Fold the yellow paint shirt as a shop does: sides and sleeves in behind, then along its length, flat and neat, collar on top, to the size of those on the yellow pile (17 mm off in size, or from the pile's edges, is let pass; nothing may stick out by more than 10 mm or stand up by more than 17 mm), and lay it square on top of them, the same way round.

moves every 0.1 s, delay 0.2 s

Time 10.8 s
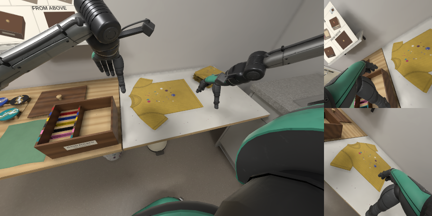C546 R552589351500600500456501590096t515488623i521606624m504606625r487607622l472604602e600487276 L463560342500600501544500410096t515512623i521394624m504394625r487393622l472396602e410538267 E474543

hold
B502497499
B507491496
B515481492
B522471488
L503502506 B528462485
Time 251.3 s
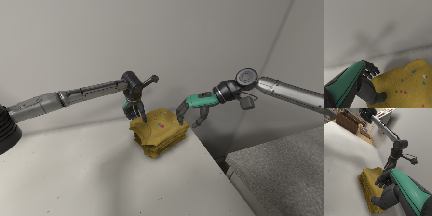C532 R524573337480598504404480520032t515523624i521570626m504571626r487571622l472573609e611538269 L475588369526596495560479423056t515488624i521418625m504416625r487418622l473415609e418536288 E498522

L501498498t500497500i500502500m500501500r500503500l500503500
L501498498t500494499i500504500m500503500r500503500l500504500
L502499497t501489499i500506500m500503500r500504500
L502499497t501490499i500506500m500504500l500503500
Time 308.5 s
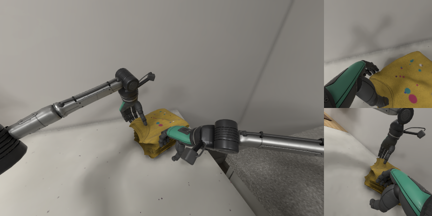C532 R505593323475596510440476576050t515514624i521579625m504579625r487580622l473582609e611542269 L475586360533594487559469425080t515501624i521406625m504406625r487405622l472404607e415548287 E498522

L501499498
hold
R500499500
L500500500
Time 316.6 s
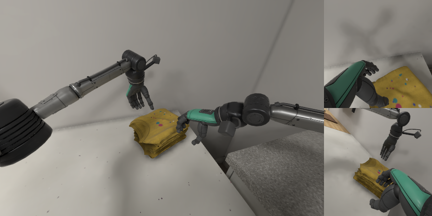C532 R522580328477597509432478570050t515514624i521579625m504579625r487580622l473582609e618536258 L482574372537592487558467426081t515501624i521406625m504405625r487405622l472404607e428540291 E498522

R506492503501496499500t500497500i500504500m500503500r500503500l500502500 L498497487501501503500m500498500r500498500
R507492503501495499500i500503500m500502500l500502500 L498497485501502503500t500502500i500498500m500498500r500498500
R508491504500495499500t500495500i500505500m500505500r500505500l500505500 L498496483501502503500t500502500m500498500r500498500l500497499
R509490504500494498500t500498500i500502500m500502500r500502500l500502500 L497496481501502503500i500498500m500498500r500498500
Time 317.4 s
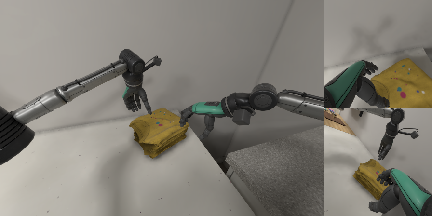C532 R528573331479598507423479560067t515506624i521588625m504588625r487589622l472590609e619535257 L479571360529595489558473423090t515506624i521401625m504401625r487400622l472401605e418541289 E498522

R510488505501493498500t500494500i500506500m500506500r500506500l500505498 L497496478501502504500t500502500i500499500m500498500r500498500l500498499e488496495
R509488505501493498500t500497500i500503500m500503500r500503500l500504499 L497495478501502504500i500499500m500498500r500498500
R509488505500493499500t500493500i500506500m500507500r500507500l500507497 L497495479501502504500t500502500i500498500m500497500r500497500l500498499
R509489504500493499500t500497500i500503500m500503500r500503500l500503499 L497496481501502504500m500498500
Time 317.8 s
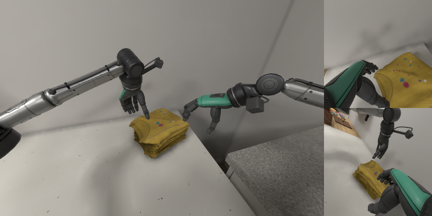C532 R532569333481598506417481552078t515500624i521594626m504593625r487594622l473594608e618534258 L478570352523597491557479421095t515508624i521398625m504398625r487398622l472399604e413540286 E498522

R508490504500494499500t500494500i500506500m500506500r500506500l500505498 L497496483501502504500t500502499i500498499m500498500r500498500l500498499
R507491504500495498500t500497500i500503500m500503500r500503500 L498496484501501503500m500498500r500498500
R506492503500496499500t501495499i500505499m500506500r500506499l500505498 L498497486501501503500t500502499i500496499m500498500l500498499e494494497
R505493502501496499500 L499497489m500498500e495492497
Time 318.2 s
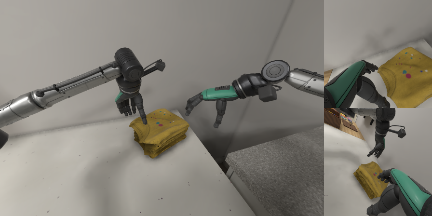C532 R535564335482598504412482544091t514494625i521601626m504600626r487600622l472599605e617534260 L476568344518598493556484419096t515510624i521398626m504396625r487395622l472397603e410539285 E498522

R503496501 L499498493500501501500e496494498
hold
Rt500499500
hold
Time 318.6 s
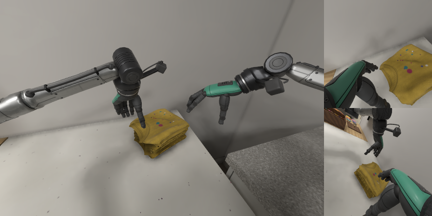C532 R537562336483598504410483539096t515490624i521604625m504604626r487605621l472603603e617534261 L476567340515599494556486418096t515512623i521396625m504394625r487394622l472395602e408537284 E498522

hold
hold
hold
hold
hold
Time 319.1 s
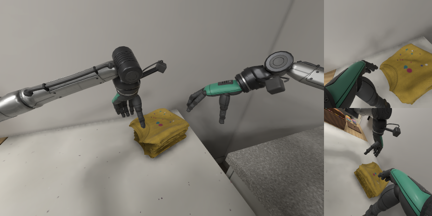C532 R537562336483598504410483540096t515489623i521604625m504604626r487605621l472603603e617533260 L476567340515599493556486418096t515512623i521396625m504394625r487394622l472395602e408537284 E498522

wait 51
Lt503499501i500497499
Lt526483503i501491496m500494499r500498499
Lt553453493i503475486m500480496r499488496l498497498
Lt555426474i505468478m500470490r498481492l495495496
Lt525414456i505472479m501465481r496469480l491488490
Lt488429458m501478486r497479485l490483484
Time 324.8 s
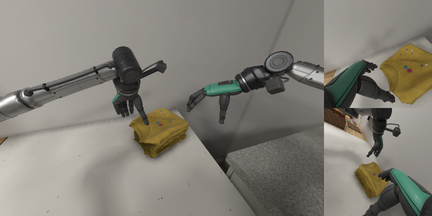C532 R537562336483598504410483540096t515489623i521604625m504604626r487605621l472603603e617533260 L476567340515599493556486418079t569468616i524374614m504373621r486382618l470394601e408537284 E498522

Lt476459476m500489491l493485485
Lt484485492i500497496m500494494r499493493l497493492
Lt493496499i500497496l499497496
L500500500500501500500t497499500l499498497
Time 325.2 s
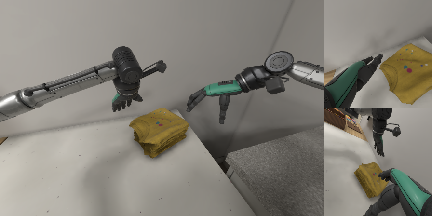C532 R537562336483598504410483540096t515489623i521604625m504604626r487605621l472603603e617533260 L476567340515599493556486418029t560399576i527359600m504350606r483361603l461379588e408537284 E498522

L501502500502503501500i500497496l499498497
L503503500503506502500t499499499
L504504500504508502500
L504505500505509502500
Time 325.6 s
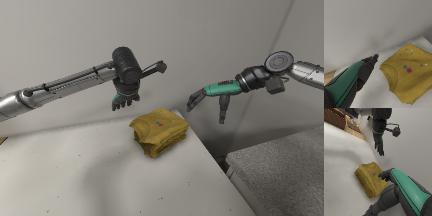C532 R537562336483598504410483540096t515489623i521604625m504604626r487605621l472603603e617533260 L476568340514599495553488416029t556397575i526359600m504347602r483356598l461379588e408537284 E498522

L505506499505509501500
L505506499505510502500
L506506499506511502500
L507506500506512502500
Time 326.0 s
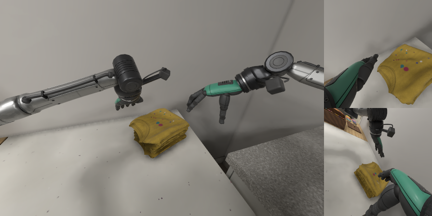C532 R537562336483598504410483540096t515489623i521604625m504604626r487605621l472603603e617533260 L478570341511599499543495410028t556396575i526359600m504347602r483356598l461380589e406539283 E498522

L507507500506513502500
L508507500507513502500
L508508499507513503500
L509508499507514503500
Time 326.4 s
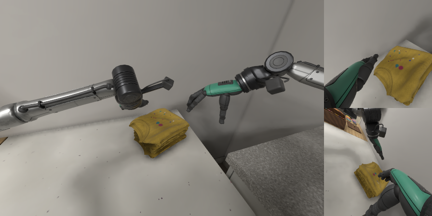C532 R537562336483598504410483540096t515489623i521604625m504604626r487605621l472603603e617533260 L481573341508599506526504404028t556396575i526359600m504347602r482356598l461380589e404541281 E498522

L509508499508515503500e493502495
L510508499508515502500e494502495
L510508499508515502500e494503495
L510509499508515502500
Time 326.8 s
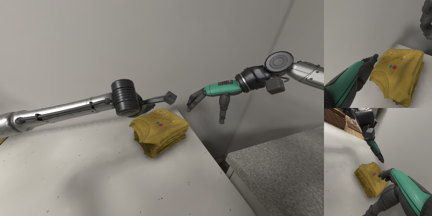C532 R537562336483598504410483540096t515489623i521604625m504604626r487605621l472603603e617533260 L484576341506599516506516401028t556396575i526359600m504347602r482356598l461380589e401542280 E498522

L511509499507515501500
L512509500507515499500
L512509500506515498500
L512508499506514498500
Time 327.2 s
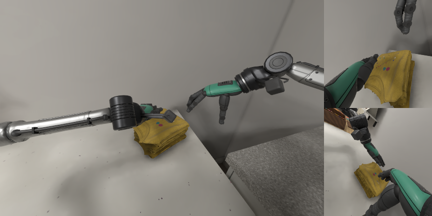C532 R537562336483598504410483540096t515489623i521604625m504604626r487605621l472603603e617533260 L489580342508597525484526405028t556396575i526359600m504347602r482356598l461380589e399545278 E498522

L513507499506514497500
L514508499506514497500
L513509500506514497500
L513508500506513498500e498504497
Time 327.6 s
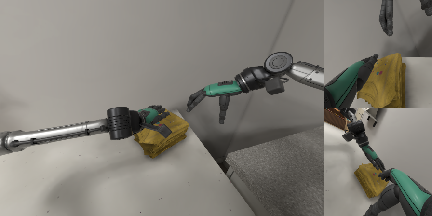C532 R537562336483598504410483540096t515489623i521604625m504604626r487605621l472603603e617533260 L495584342517593531464536414028t556396575i526359600m504347602r482356598l461380589e397548276 E498522

L512508500506513498500e498503498
L512507500506513498500
L510510500505512498500
L509509500504511497500
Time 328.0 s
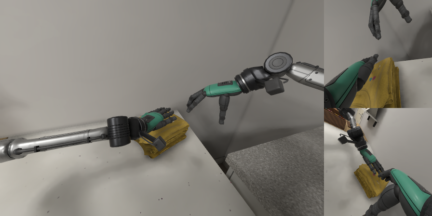C532 R537562336483598504410483540096t515489623i521604625m504604626r487605621l472603603e617534260 L500587342524590535451543424028t556396575i526359600m504347602r482356598l461380589e396550275 E498522

L508510500504511497500
L507510500504510497500
L507510500503509497500
L506511500502507497500
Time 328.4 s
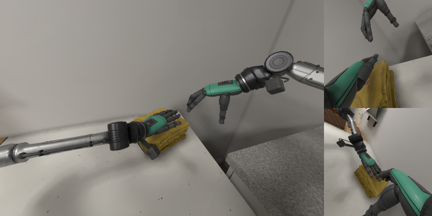C532 R537562336483598504410483540096t515489623i521604625m504604626r487605621l472603603e617533260 L504590342533587536441549436028t556396575i526359600m504347602r482356598l461380589e396553274 E498522

L505511501502507498500
L504511500502506498500
L503510500502506498500
L502508499501505498500
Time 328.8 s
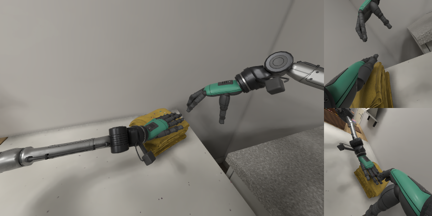C532 R537562336483598504410483540096t515489623i521604625m504604626r487605621l472603603e617533260 L507595342539585535436553444028t556396575i526359600m504347602r482356598l461380589e397555274 E498522

hold
L501501500
hold
hold
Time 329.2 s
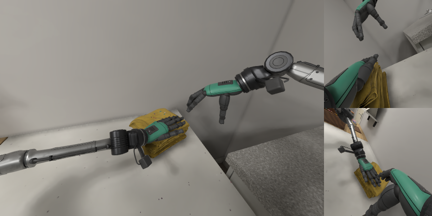C532 R537562336483598504410483540096t515489623i521604625m504604626r487605621l472603603e617533260 L508598342543584534434555448028t556396575i526359600m504347602r482356598l461380589e397556274 E498522

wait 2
L500501500
L500504500
L500507499
L500507499
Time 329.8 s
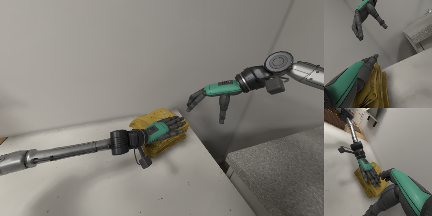C532 R537562336483598504410483540096t515489623i521604625m504604626r487605621l472603603e617533260 L508598342543584534434555448028t556396575i526359600m504347602r482356598l461380589e397556274 E498522

L500507500
L500506501
L500507500
L500507500
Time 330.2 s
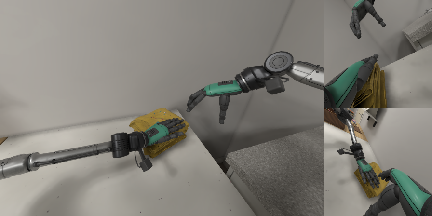C532 R537562336483598504410483540096t515489623i521604625m504604626r487605621l472603603e617533260 L508601342543584534434555448028t556396575i526359600m504347602r482356598l461380589e398559274 E498522

L500507500
L499507500
L499507499
L500507500
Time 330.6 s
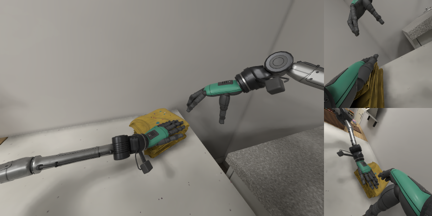C532 R537562336483598504410483540096t515489623i521604625m504604626r487605621l472603603e617533260 L508605342543584534434555448028t556396575i526359600m504347602r482356598l461380589e398561273 E498522

L500508500
L500508500
L500509500l499497496
L500510500l499497495
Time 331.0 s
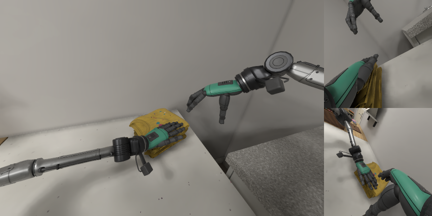C532 R537562336483598504410483540096t515489623i521604625m504604626r487605621l472603603e617533261 L508606342543584534434554448028t555396575i526359600m504347602r482355598l461380588e399562273 E498522

L500511500t500500499l499496495
L500512500501500499500l499497495
Li501497496l499497495
L500512501t501500500i501496495l500498496
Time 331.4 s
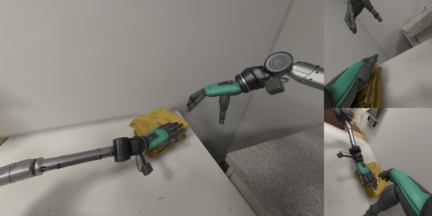C532 R537562336483598504410483540096t515489623i521604625m504604626r487605621l472603603e617533261 L508607342542584533434554448028t555396574i526359600m504346602r482355597l460377585e399562274 E498522

L499512503m500501500l500498496
L498513504i500496495l500498496
Li500498497l500498496
L497512506i500498497l499498496
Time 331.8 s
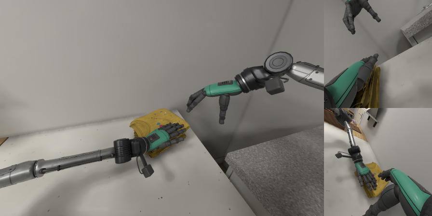C532 R537562336483598504410482540096t515489623i521604625m504604626r487605621l472603603e617533261 L508607342541585534433553448030t556396574i527356597m504347601r483355597l460376584e399563274 E498522

L498511504i500498497l499498495
L498512504t499500500i500498497l499497493
Ll499497493
L498513504i500498496l499497493
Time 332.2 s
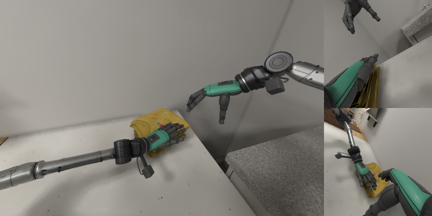C532 R537562336483598504410482540096t515489623i521604625m504604626r487605621l472603603e617533261 L508608342541584535433554449029t556396574i527357598m505347601r483355597l460375583e399564273 E498522

Lt500500501l499497493
Li500498495m500500501l500499496
Ll500500498
Li500499497m500501502r500501502l501503503
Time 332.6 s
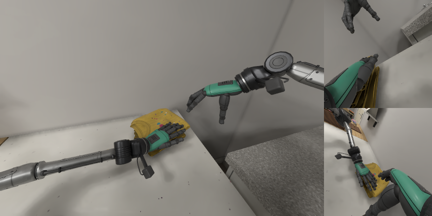C532 R537562336483598504410483540096t515489623i521604625m504604626r487605621l472603603e617533261 L508608342541584535433554449031t556396575i527356597m504346601r482354596l459372578e399564273 E498522

Li500501501l500502504
L497508503t499499500i500502504m500502503r500502502l500502504
L497501503r499501500l500502504
L498494503t500500499i500500501r499501501l501502503
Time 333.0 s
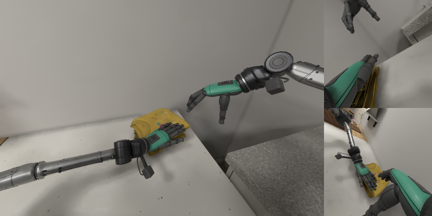C532 R537562336483598504410482540096t515489623i521604625m504604626r487605621l472603603e617533261 L508608342541584535433554449031t556396575i527356596m504345601r482354597l459375582e399564273 E498522

L498488503t498499500m500501500r499502502
L498483502498499498500t499500500r500501501
L496482500497497501500
L493482499496496503500t501500500r501499499
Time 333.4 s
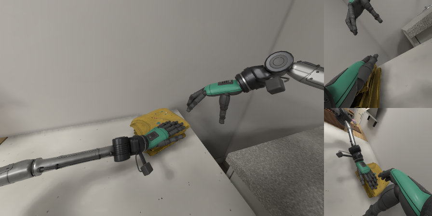C532 R537562336483598504410483540096t515489623i521604625m504604626r487605621l472603603e617533260 L507603342542584534434554448028t555396574i527356597m504349605r482356599l460377585e398560273 E498522

L489484500495496503500
L487485501494495503500
L485487501494494504500
L485487500494494505500
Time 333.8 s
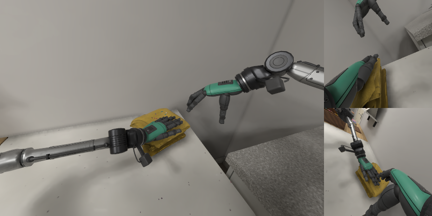C532 R537562336483598504410483540096t515489623i521604625m504604626r487605621l472603603e617533260 L502596342536588530436547439028t556396574i527356597m504349606r483355598l460377585e396552274 E498522

L486487501494493505500e497477500
L487486502493491505500
L487486503493490505500
L487487503492490505500
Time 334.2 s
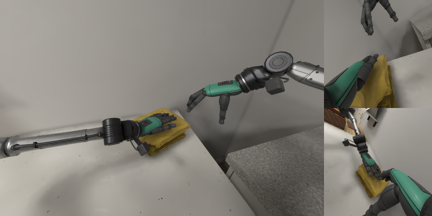C532 R537562336483598504410483540096t515489623i521604625m504604626r487605621l472603603e617533260 L497592343528592527440538430028t556396574i527356597m504349606r483355598l460377585e394544274 E498522

L487487503493490504500
L488487503493490504500
L488488503493491505500
L489489504493491505500
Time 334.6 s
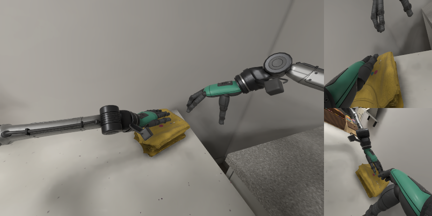C532 R537563336483598504410483540096t515489623i521604625m504604626r487605621l472603603e617533260 L491587344519596520449527418028t556396574i527356597m504349606r483355598l460377585e394539274 E498522

L489491505493491504500
L490492505494491504500
L491492504494492504500
L491493504495493504500
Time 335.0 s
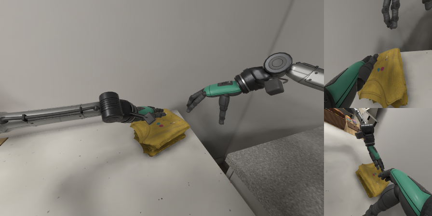C532 R537562336483598504410483540096t515489623i521604625m504604626r487605621l472603603e617533260 L487583345511599512459516410028t556396574i527356597m504349606r483355598l460377585e396535275 E498522

L491494504495494503500
L493495503496494503500
L494495503496495503500
L496496502497496502500
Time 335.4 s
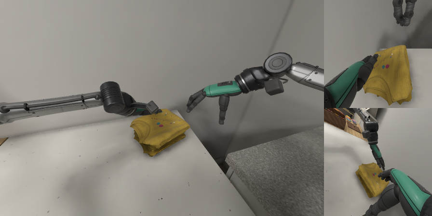C532 R537562336483598504410483540096t515489623i521604625m504604626r487605621l472603603e617533260 L483581347506600506467508406028t556396574i527356597m504349606r483355598l460377585e398532277 E498522

L497498502
L499500500
hold
hold
